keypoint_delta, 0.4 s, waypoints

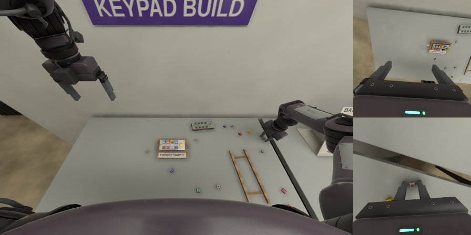R 569 680 371, 0 100 0, 37 0 -93, 29. L -276 263 300, 0 100 0, 100 0 0, 110. Base. Head 0 51. Camera 694, 0 78 62, 100 0 0

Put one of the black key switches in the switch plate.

R498500500 L500500500 B500500500
